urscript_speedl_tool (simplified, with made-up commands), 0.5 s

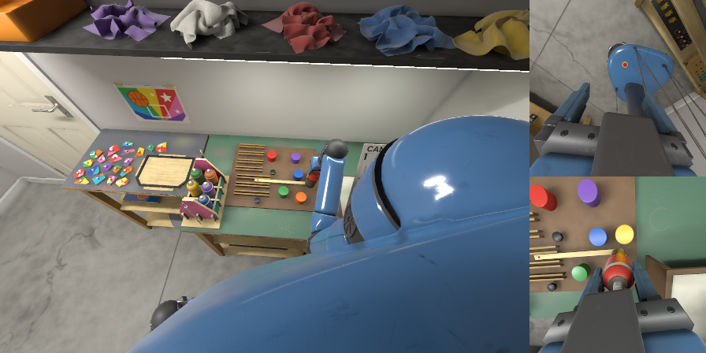R 232 716 474, -3 97 25, 100 3 3, 51. L -261 856 -47, 0 100 0, 86 0 51, 94. Base. Head -28 58. Camera 1741, 0 85 53, 100 0 0

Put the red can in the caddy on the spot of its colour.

right: speedl(in_tool([0.134, -0.141, -0.024, 0.16, 0.19, -0.66]), a=5)
right: rq_move(144)
left: speedl(in_tool([0.000, 0.000, 0.000, 0.00, 0.00, 0.00]), a=5)
left: rq_move(0)
set_base([0.000, 0.000, 0.000])
set_head([0.00, 0.00])
